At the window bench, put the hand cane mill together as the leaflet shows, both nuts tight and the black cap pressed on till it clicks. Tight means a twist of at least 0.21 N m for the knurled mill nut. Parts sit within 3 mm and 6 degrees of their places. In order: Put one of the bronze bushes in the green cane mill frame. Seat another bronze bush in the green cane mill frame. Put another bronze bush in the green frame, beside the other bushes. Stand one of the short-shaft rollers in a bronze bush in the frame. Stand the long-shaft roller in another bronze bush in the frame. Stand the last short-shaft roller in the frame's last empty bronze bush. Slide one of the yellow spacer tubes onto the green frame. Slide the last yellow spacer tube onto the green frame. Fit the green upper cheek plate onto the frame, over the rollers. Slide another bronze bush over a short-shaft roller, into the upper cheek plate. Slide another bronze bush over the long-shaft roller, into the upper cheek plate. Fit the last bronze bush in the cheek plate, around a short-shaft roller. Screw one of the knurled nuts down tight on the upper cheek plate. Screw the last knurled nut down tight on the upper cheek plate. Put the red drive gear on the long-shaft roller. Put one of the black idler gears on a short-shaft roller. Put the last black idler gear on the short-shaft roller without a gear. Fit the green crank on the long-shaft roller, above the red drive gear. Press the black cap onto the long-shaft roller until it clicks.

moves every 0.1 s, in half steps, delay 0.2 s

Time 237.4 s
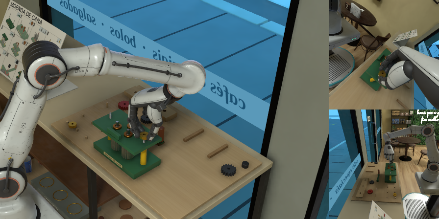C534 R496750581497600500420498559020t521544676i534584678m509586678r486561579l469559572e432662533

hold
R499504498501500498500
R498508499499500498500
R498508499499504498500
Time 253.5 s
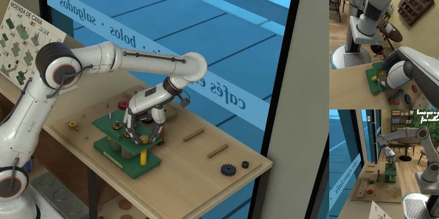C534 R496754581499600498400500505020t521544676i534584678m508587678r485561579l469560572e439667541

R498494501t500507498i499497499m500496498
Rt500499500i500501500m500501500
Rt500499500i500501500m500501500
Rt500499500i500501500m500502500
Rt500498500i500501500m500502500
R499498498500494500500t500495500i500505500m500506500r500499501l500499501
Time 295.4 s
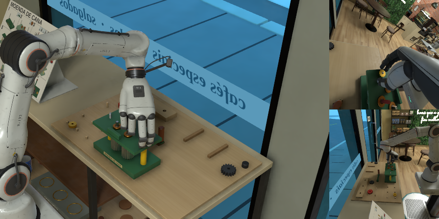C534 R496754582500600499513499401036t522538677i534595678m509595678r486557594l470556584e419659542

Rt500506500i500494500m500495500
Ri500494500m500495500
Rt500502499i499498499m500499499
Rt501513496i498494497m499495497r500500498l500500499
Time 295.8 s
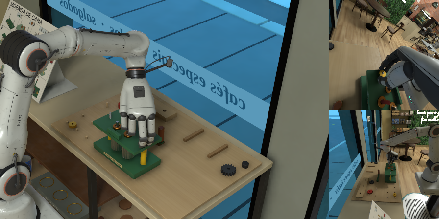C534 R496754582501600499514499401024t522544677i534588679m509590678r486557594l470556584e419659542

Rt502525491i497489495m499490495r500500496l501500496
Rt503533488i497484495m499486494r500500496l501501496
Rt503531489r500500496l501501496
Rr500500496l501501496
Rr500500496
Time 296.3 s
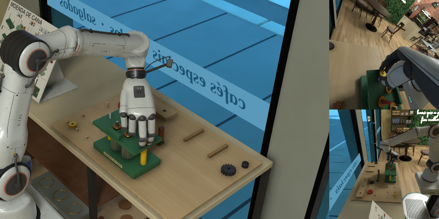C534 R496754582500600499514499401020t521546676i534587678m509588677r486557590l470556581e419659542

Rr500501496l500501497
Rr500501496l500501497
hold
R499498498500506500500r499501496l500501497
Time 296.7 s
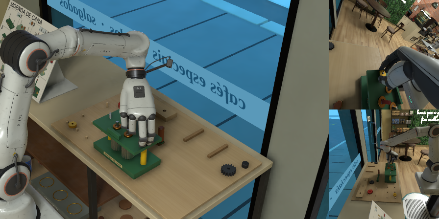C534 R496754582501600499514499401020t521546676i533587678m509588677r486558585l470557577e419659542

R497498497500512500500
R497500497500516500500
R497500497500518500500r500502499l500501499
R497500497500518500500
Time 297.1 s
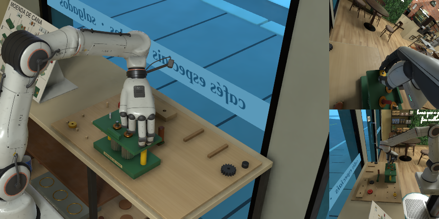C534 R496754582501600499509499400020t520546676i534586678m509588677r486559581l469559573e420660543

R497500497500516500500
R497500497499510502500
Rt508530489m499485494r499501499
hold
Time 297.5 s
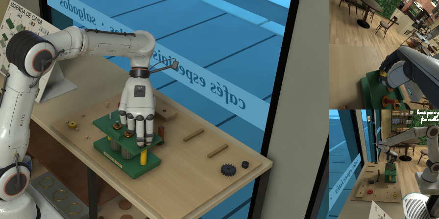C534 R497754582501600499498499400019t518546676i534585678m509589677r486560580l469560572e422661545

hold
R497500497500508500500
R497500497500516500500t509531489
R497500497500518500500
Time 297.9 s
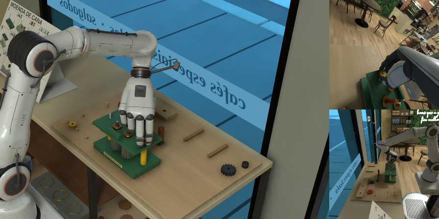C534 R497754582501600499497499400019t518546676i534585678m508588677r485561579l469560572e423661545

R497498497500518500500
R497498497502518501500t511531489
R497500497502518501500
R497498497500512500500
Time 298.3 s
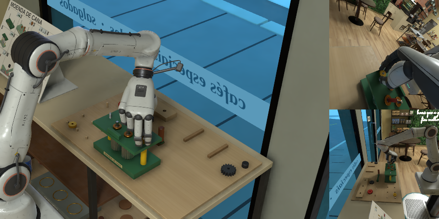C534 R497754582501600498486499401019t517546676i534585678m508589678r485561579l469560572e425662546

hold
Rt513531489i497485495
hold
R497498497500504500500
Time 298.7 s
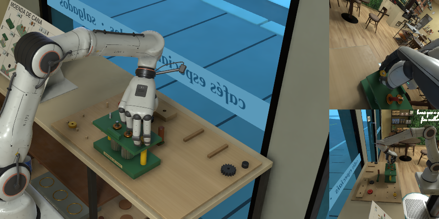C534 R497754582501600499479499402019t517546676i534585678m508589678r485561579l469560572e426663547

R499498498500510500500
R499500498502516501500
R498500499502518501500
R496498499500516500500t505529489
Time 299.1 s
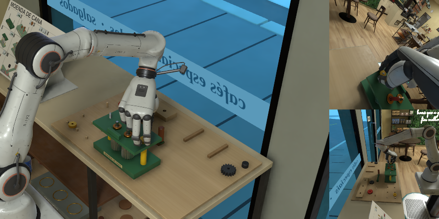C534 R497754582501600499475499403018t524547676i535584678m508588678r485561579l469560572e427663547

R496498499500510500500
hold
hold
R496500499500510500500
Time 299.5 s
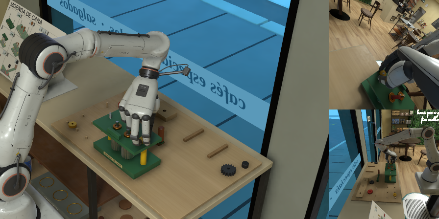C534 R497754582501600499467499406018t523547676i535584678m508589678r485561579l469560572e428664548

R498500499500516500500
R498498499499518502500t505529489
R496498499502518501500
R496500499502512501500
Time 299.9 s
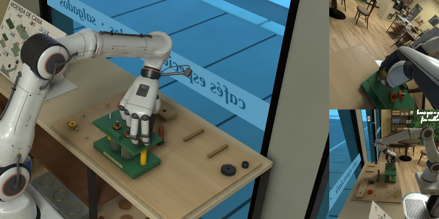C534 R497754582501600498461499408018t522547676i535584678m508589678r485561579l469560572e429664549

hold
hold
R494498498t505522493i497490496m500487495
R492496498t502508498i499497499m500495498
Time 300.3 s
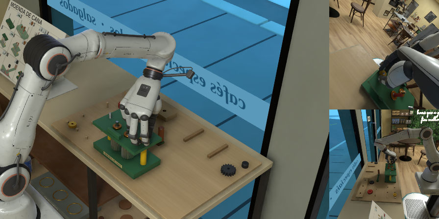C534 R497754582500600499456499410018t521547676i535583678m508590678r485561579l469560572e431665549

Rt500499500i500501500m500501500
Ri500501500m500502500
Rt500499500i500502500m500502500
Rt500499500i500502500m500503500
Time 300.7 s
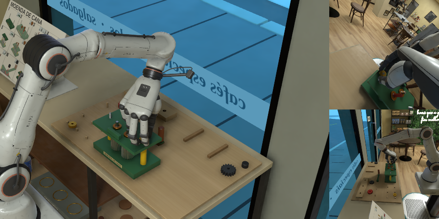C534 R497754582500600499455499410022t521545677i535585678m508590678r485561579l469560572e431665549

R496498499t500496499i499507499m500506500r500499502l500499502
Rt500494500i499510500l500500504
Rt500494500m501502500r500497508l500498505
Rt500497500i499503500m501499500r500498506l501497508
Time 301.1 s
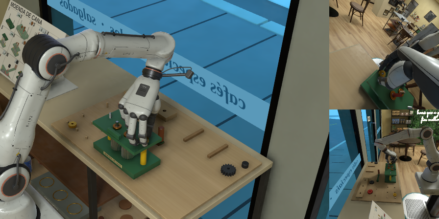C534 R496754582500600499455499411030t522542676i534590677m508595678r485560581l468559573e431665549

R499486498t500496500i500503500m501502500l501498505
R499462498r500500503l501500504
R495438503500490500500r500500503l501500502
R487424509500470500500i500501500r500500503l501500502
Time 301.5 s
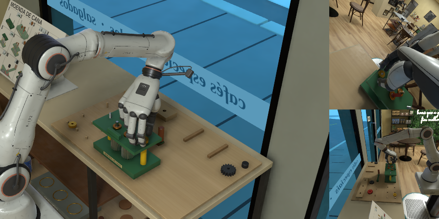C534 R496752582500600499455499411040t522536676i534597678m509597678r486558587l469557581e430665548

R473432519500452500500r500500503
R459460532498442499500r500500503l501499502
R451488538498438499500r500500503
R448502541498436499500
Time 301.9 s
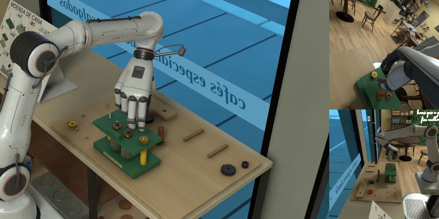C534 R492738585500600500479500402043t522534676i534599678m509599678r486558591l469557583e424662546

R446504542500436500500r500500501
R440508547500436500500
R435510550502436501500
R435512552502436501500
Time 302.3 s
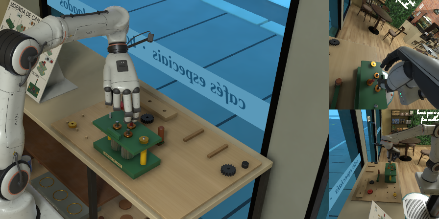C534 R483738594501600498521498402043t522534676i534599678m509599678r486558593l470556585e413658541

R434510553502436501500
R434512555502436501500
R434512553502436501500
R435512552504436501500
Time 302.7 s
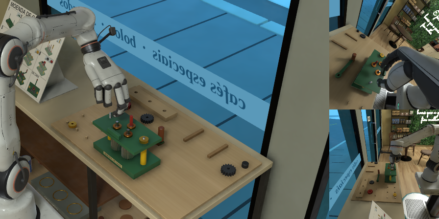C534 R467741607501600498569498428043t522534676i534599678m509599678r486557594l470556585e405656534

R435512552503436503500
R435512552503436503500
R435512552504434501500
R437512552504434501500
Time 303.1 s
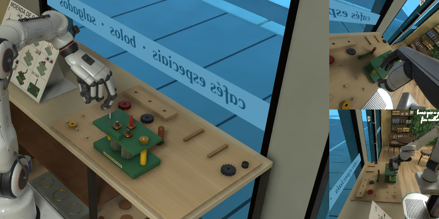C534 R453745619501600498595498469043t522534676i534599678m509599678r486557594l470556585e401655527

R442514549503434503500
R448516543503436503500
R451524538503436503500
R454536536503440503500
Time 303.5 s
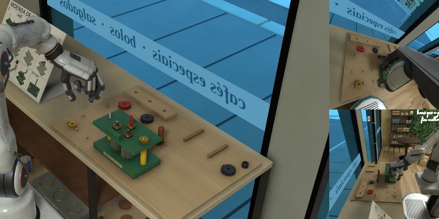C534 R441748629502600498599499512043t522534676i534599678m509599678r486557594l470556585e399655522

R461556532503446503500
R475582522504452501500
R489588509504460501500
R498566501505472504500
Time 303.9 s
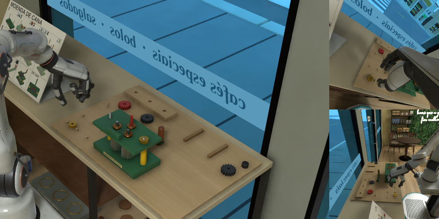C534 R430759638502600498581500559043t522534676i534599678m509599678r486557594l470556585e399655520

R503540497503484503500
R505524497504492501500
R505514497504496501500
R503508497502498501500
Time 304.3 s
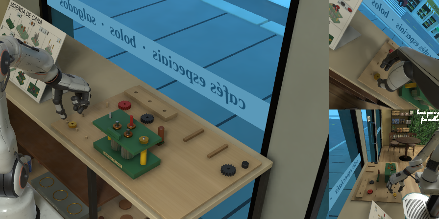C534 R428772639501600498568501573043t522534676i534599678m509599678r486557594l470556585e400655523

hold
R501500498500500500500
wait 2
R502498499
hold
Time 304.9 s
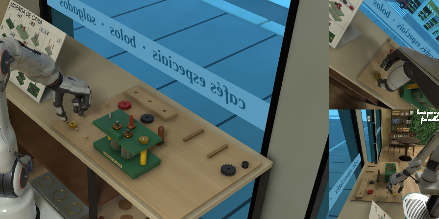C534 R428774639501600499566500575043t522534676i534599678m509599678r486557594l470556585e400655523

R501508498t500505500i500496500m500495500
R501530496
R502544494502500501500i500496500m500495500
R501544496t500504500i500496500m500495500
R501532496i500496500m500495500
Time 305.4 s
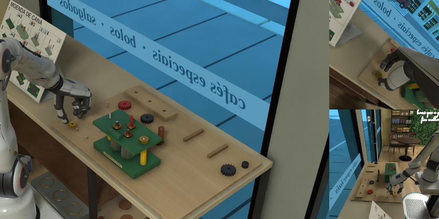C534 R429778639501600499566500575035t522539676i534595678m509594678r486557594l470556585e400655525

R501514498t500504500i500496500m500495500
Rt499504500i500495500m500495500
R501500498m500495500
Rt500499500i500495500m500500499
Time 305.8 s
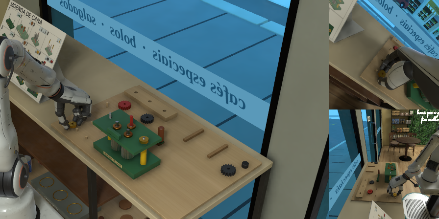C534 R429784639500600500566500575027t522542677i534591678m509589678r486557594l470556585e400655530

Ri500495500
Ri500495500
Rt500509498i499498499m499494499r500500499l500500499
Rt501520495i498494497m499490497r500500496l500500496
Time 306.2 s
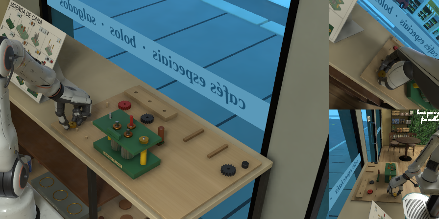C534 R429784639500600500566500575025t521541677i534586678m509589678r486557594l470556585e400655530

Rt502528492i498490496m499487496l501500496
Rt502526492m500488495r500500496l501501496
R502488499500496500500i498489496r500500496l501501496
R502462499500492500500m500487495r500501496
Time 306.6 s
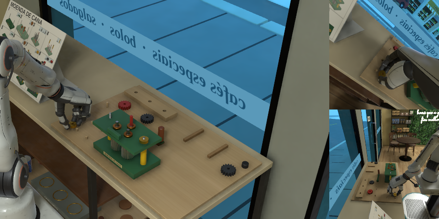C534 R429784638500600500566500575020t522545676i534586678m508587678r486557590l470556581e400655530

R501444498500486500500r500501496l501501497
R499444498500476500500r500501496l500501497
R501450498500468500500
R507452498500468500500t501524492r500501496l500501497
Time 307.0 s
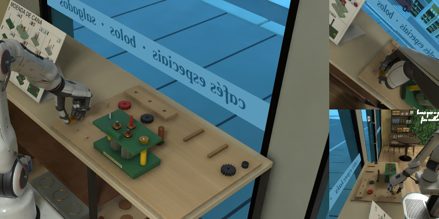C534 R429776638501600500560500580020t522545676i534586678m509587678r486558585l470557577e400655524

R511456493499472502500
R516460488499476502500
R520462487501476502500r499502498l500501499
R521468485502474501500
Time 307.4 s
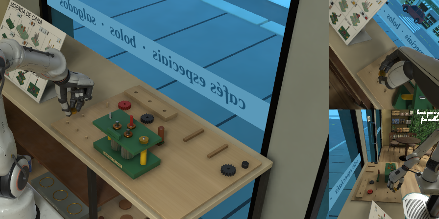C534 R430767637501600499541501591020t522545676i534586678m509587678r486559581l469558573e398655517

R521476485500474500500
R519482487498472501500
R520482487499468502500
R521482485500464500500
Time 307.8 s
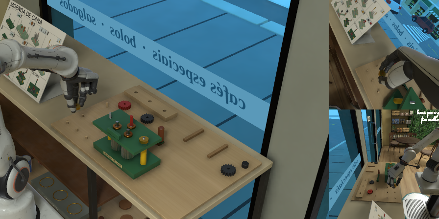C534 R434761635500600499522501597020t522545676i534586678m509587678r486560580l469559573e396655513

R524482482500460500500
R528478481499456502500
R536476477499452502500
R543474473500446500500
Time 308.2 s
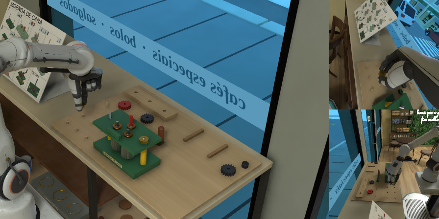C534 R439757632500600499494501600020t522545676i534586678m509587678r486560580l469559573e396655515

R549472469498442501500
R553470463498438501500
R557470463498432501500
R554472464496430501500t500523493i498489497m499486494r500501499
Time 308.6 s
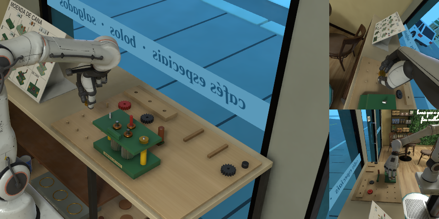C534 R448750626500600501454500589020t522545676i534586678m509587678r486560580l469559573e401655523

R550478467494430500500
R545482467493434502500
R545484469493438502500
R537502475494452500500
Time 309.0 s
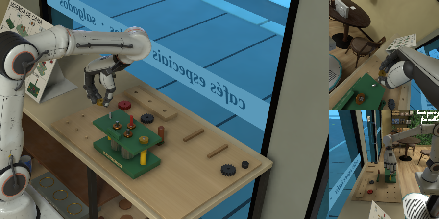C534 R459744619500600502416499554020t522545676i534586678m509587678r486561579l469559573e413657534

R524522482494472500500
R514528488494486500500
R509520490494492500500
R504510493496496499500
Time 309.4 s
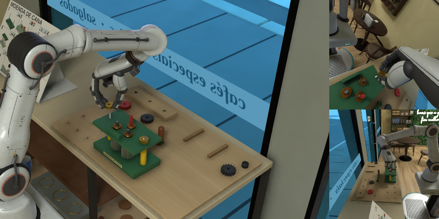C534 R466746615499600501404499527020t522545676i534586678m509587678r486561579l469559572e423660542

R502504494
hold
hold
hold
R497502497499498502500
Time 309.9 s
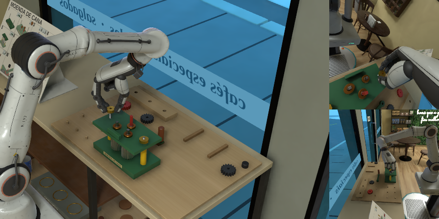C534 R467748614499600499403500524020t522545676i534586678m509587678r486561579l469559572e425662544

R496504499501498504500
R498506499
R499508498
R499510498
R499508498
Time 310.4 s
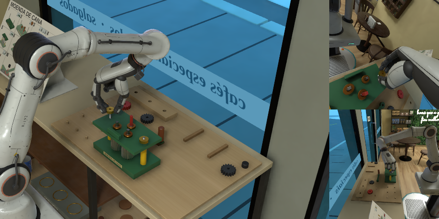C534 R466749614497600499403498523020t522545676i534586678m509587678r486561579l469559572e426662545

R499504498
hold
hold
R499502498501500498500
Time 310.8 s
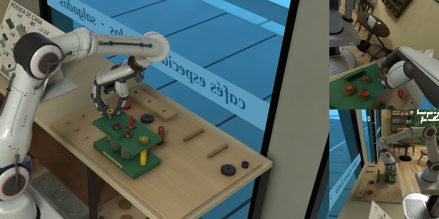C534 R466751614497600499403498524020t522545676i534586678m509587678r486561579l469559572e426662545

R499508498
R499510498499504496500
R499508498499512496500
R497502497501536498500
